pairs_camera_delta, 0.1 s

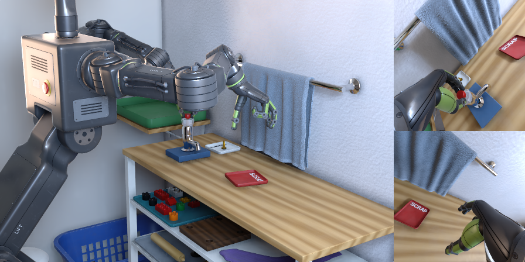R 159 -19 1715, -1 96 29, 97 -6 25, 92, tips 15 -7 124, 24 101 125, 6 101 125, -10 40 66, -21 39 60. L -33 -59 2101, 0 96 28, -96 7 -26, 16, tips 15 -32 124, 24 -62 125, 6 -64 125, -10 -42 56, -22 -41 51. Base. Camera 681, 0 -96 -28

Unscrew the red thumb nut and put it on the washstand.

R: position x=+0 y=+0 z=+0 thumb thumb_x=+0 thumb_y=+0 thumb_z=+0 index index_x=+0 index_y=+0 index_z=+0 middle middle_x=+0 middle_y=+0 middle_z=+0 ring ring_x=+0 ring_y=+0 ring_z=+0 little little_x=+1 little_y=+0 little_z=+0 | L: position x=+3 y=-2 z=+2 rotation rx=+0.5 ry=-25.0 rz=-7.0 grip=-15 thumb thumb_x=+0 thumb_y=-13 thumb_z=-4 index index_x=-1 index_y=+6 index_z=-2 middle middle_x=-1 middle_y=+5 middle_z=-2 ring ring_x=+0 ring_y=+0 ring_z=+0 little little_x=+0 little_y=+0 little_z=+0 | base forward=+0 left=+0 turn_left=+0.0
